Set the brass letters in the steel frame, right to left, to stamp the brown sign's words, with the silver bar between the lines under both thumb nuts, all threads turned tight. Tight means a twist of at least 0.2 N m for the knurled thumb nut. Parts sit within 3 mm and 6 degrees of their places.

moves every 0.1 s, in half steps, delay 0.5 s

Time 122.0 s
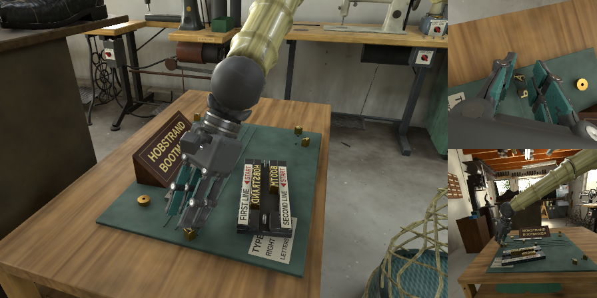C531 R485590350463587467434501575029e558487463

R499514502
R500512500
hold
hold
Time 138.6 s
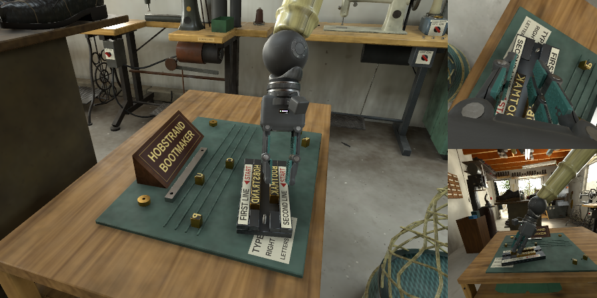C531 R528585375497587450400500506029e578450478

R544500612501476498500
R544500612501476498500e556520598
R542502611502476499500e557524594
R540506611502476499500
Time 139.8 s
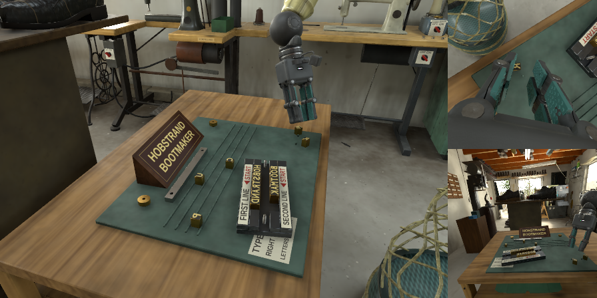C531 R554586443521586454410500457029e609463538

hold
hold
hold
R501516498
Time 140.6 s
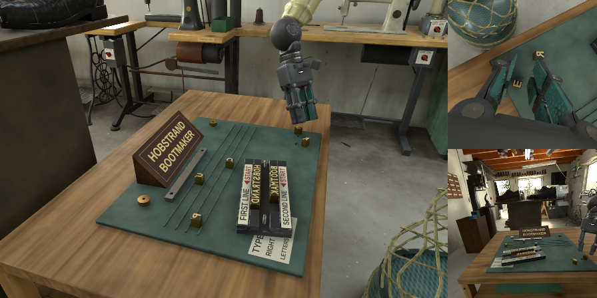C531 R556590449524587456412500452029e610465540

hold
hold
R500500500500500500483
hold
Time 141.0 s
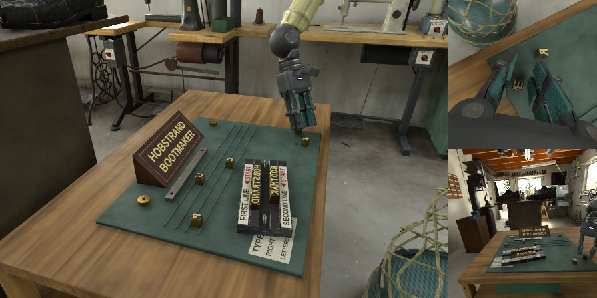C531 R556595449524586456412500452029e608467540

hold
hold
hold
R500498500500500500494
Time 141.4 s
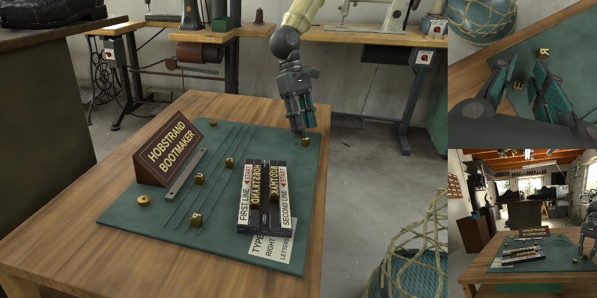C531 R556596449524586456412500452029e607468540

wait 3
R501484498
R499468498
R495458488502502501500e511480497
R490458475502504501500e503480490
R482464452500510500500
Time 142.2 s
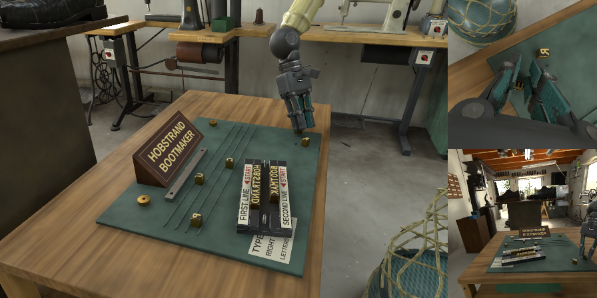C531 R556596449524586455412500452017e607468540

R474470429498514499500
R466480406500518500500
R459490391500522500500e442478424
R456496382500524500500e438484417
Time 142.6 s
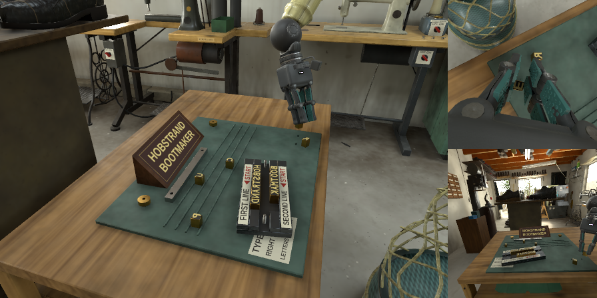C531 R555588446523587456411500454017e609464539

R456498382498526501500e439484411
R456498382498526501500e442482403
R456500382499524502500e445482398
R456502382499524502500e450484393
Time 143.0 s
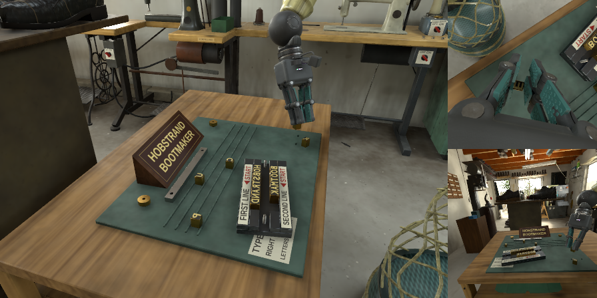C531 R548583428518587454406501465017e599458526

R455500384499526502500e458484389
R457500385499526502500
R458502387499524502500
R461506400499522502500
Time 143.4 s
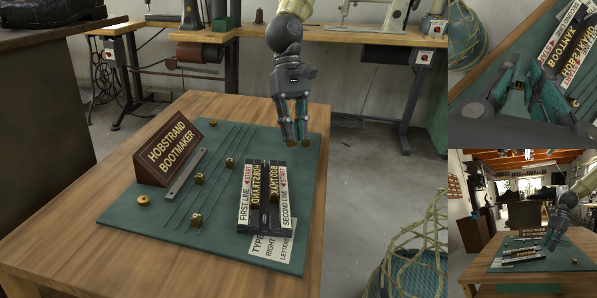C531 R540583405510587451402501481017e590455510

R468510419498518501500
R480510445498512501500
R486508467500508500500
R494504486500504500500
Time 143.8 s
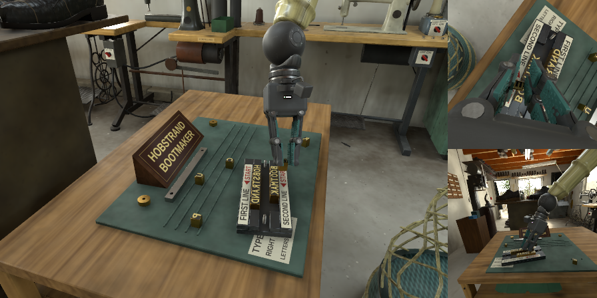C531 R529584377500587450400501501017e578451479

hold
R500500500
hold
R500502500
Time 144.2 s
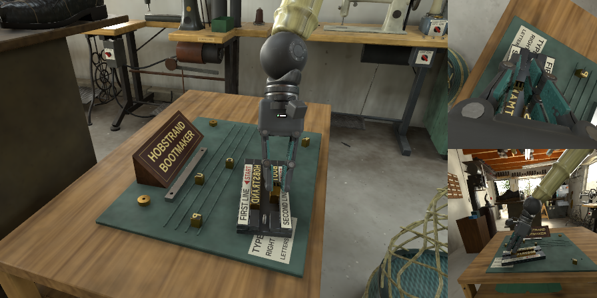C531 R525586365495587450401501510017e575451466

R500514500
R500526500
R498528499
R499520502
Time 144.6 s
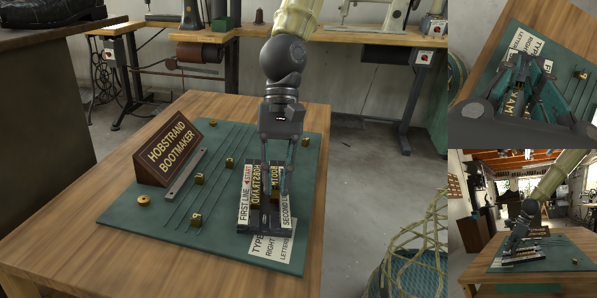C531 R524586364495587450401501511017e575451464

R505512504
R509508505
R505506504
R501506502
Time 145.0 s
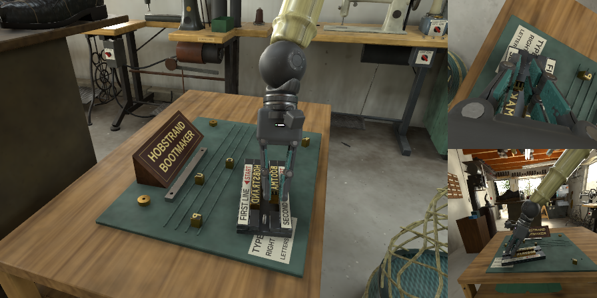C531 R524591364495587450401501511017e573454463

hold
hold
R500502500502500501510e498502501
R500500500502500501509e498502501
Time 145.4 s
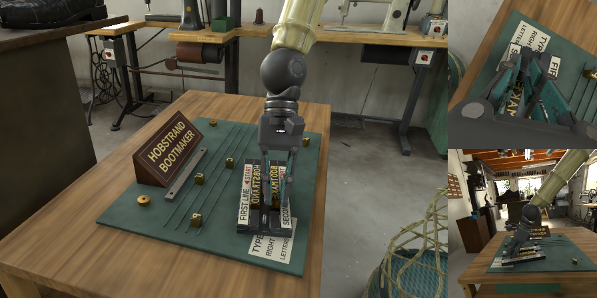C531 R525593364495586450401500511017e572455463

hold
hold
hold
hold
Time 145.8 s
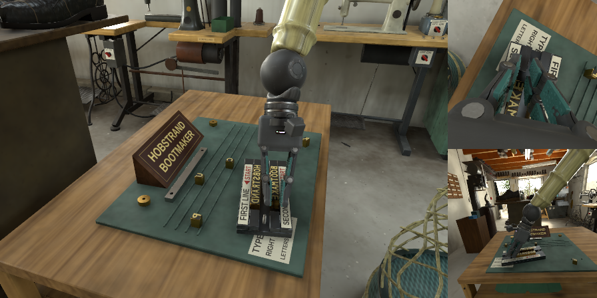C531 R525593364495586450401500511018e572455463

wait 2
R500484500
R500468500500500500503
R506464510500496500500
R512468524500490500500
R522474549500480500500
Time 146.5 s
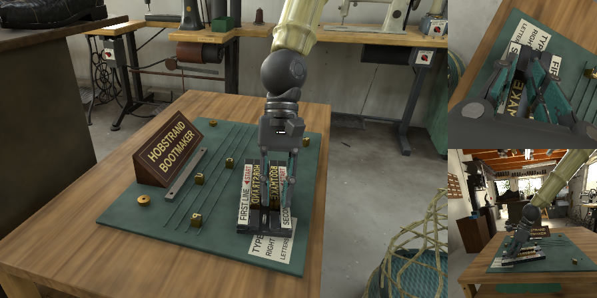C531 R525593364495587451401500511026e572455463

R532480573500472500500
R541488592499466498500
R547496602499460498500e524532625
R547500608500458500500e527536621
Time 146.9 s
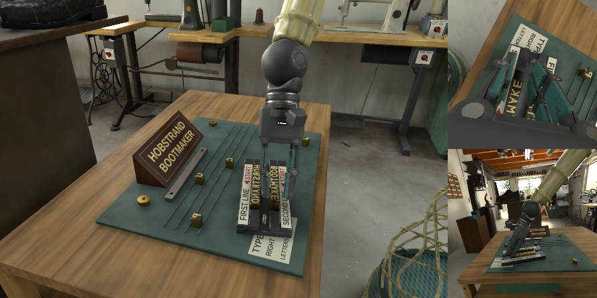C531 R526587366495587451400500509029e575451467

R549502609502458499500e532532610
R547500608502458499500
R550502607501458498500
R549502609501458498500e541526586
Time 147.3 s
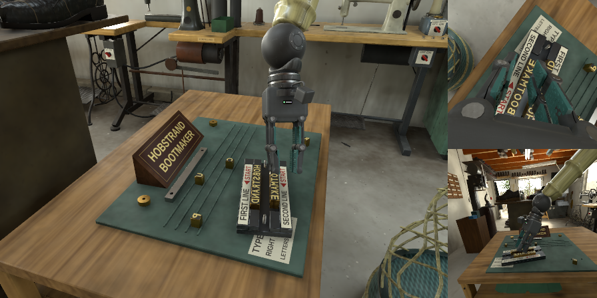C531 R532583380504587450400500491029e578452483

R547508608501458498500e540528580
R544518597501460498500e533528563
R537528583502466499500e523526546
R525530559502476499500
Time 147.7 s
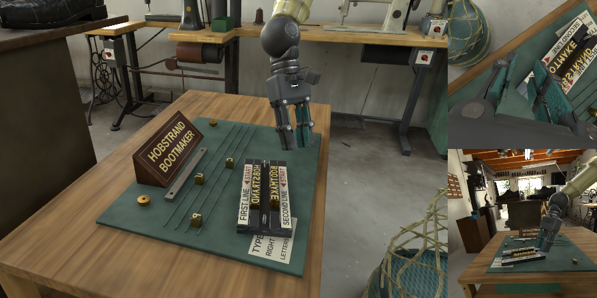C531 R543583406520587455409500458029e588460512

R517526536502486499500
R508516517
R503506505502496501500
R500500500500498500500
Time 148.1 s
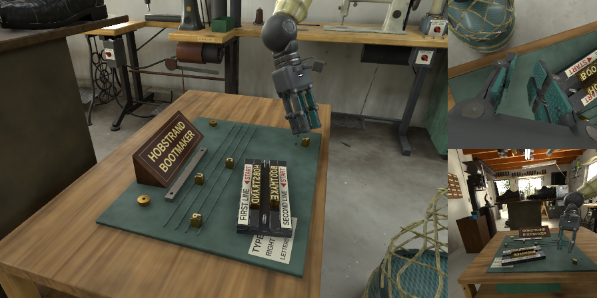C531 R553586428533586462425499434029e595466527

R501500498
R501504498
R501516498500502500500
R501528498
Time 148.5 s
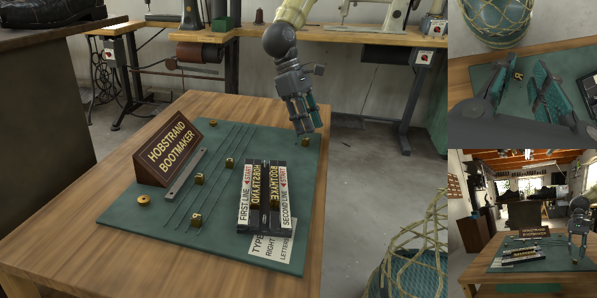C531 R556590434536586465431500428029e596468529

R501528498500502500500
R501518498
R500508500
hold
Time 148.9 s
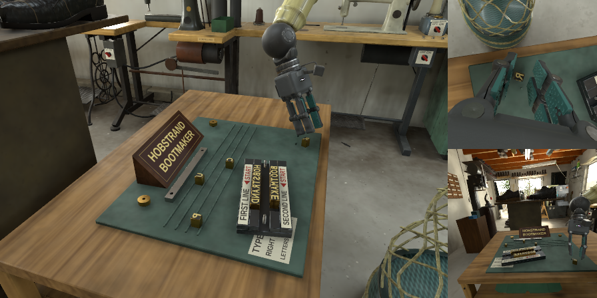C531 R556590434537586466432500427029e596468529

hold
R501500498500500500483
Re501506504
hold
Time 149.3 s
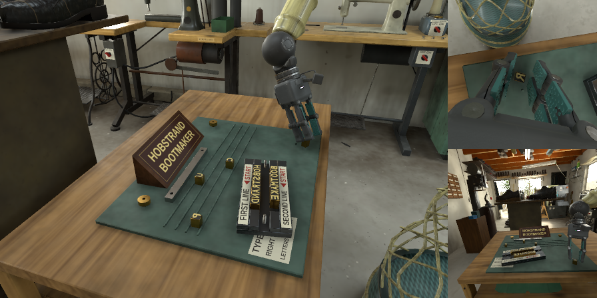C531 R556595434536586465431500428029e594470528

hold
hold
R500500500500500500494
hold
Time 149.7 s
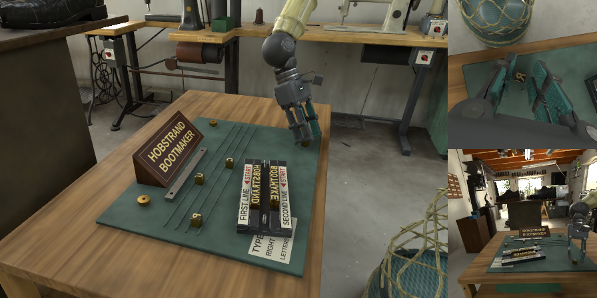C531 R556596434536586465431500428023e593471529

hold
R500484500
R499468498500498500500
R495456486500490500500
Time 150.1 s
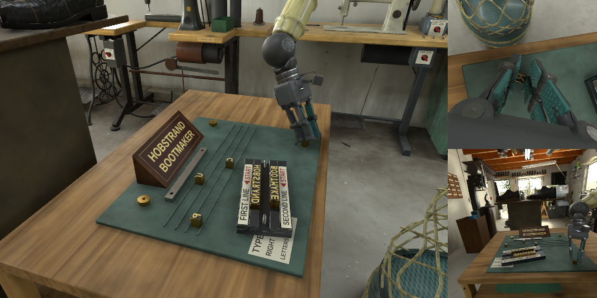C531 R556596434536586465431500428017e594471529

R489454472500478500500
R476462450500456500500e455498444
R468470427500434500500e424516413
R459484406502416499500e403522376
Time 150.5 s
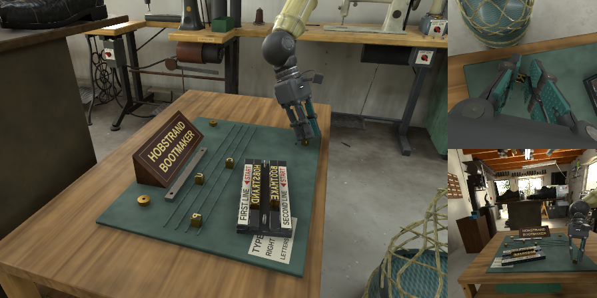C531 R556593434536586465431500428017e595469529

R454494394502406501500e400526350
R452500389500402500500e410530338
R452500389500402500500e425528336
R451502389499400502500e441526337
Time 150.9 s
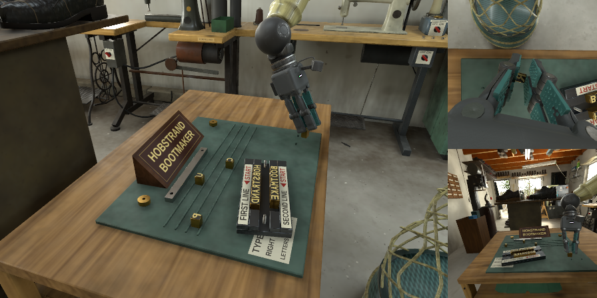C531 R551584424545586478457499410017e586468518

R452502387499400502500e456524341
R451502389499402502500e469522347
R450502393499402502500e483516358
R457508401499410502500e492516378
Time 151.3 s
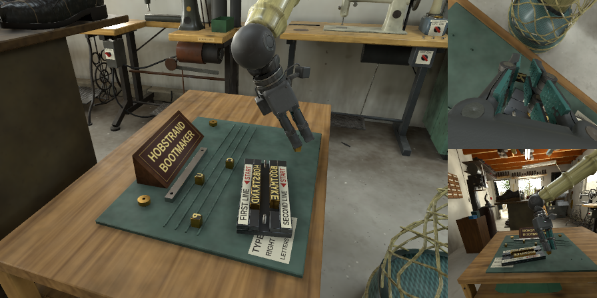C531 R542583404550586508517499402017e571473493

R463512415499422504500e498514402
R473512441499444504500e501508436
R481510464499466502500e501506465
R490506485499484502500
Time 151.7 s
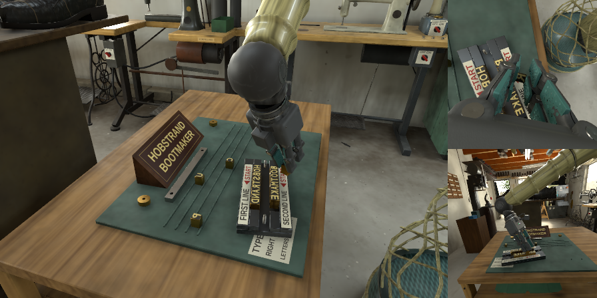C531 R530584378528586542584498446017e560480452

hold
hold
hold
hold
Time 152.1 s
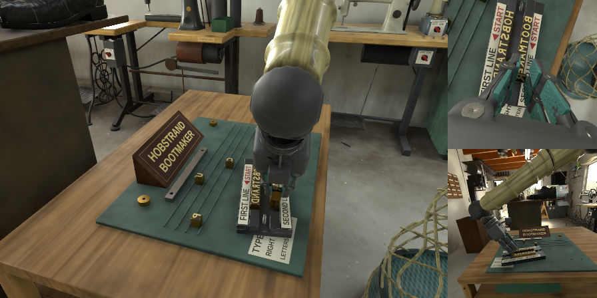C531 R524586364508587550599499486017e560482436

R499512502501500498500
R501522504
R501518504
R501508504
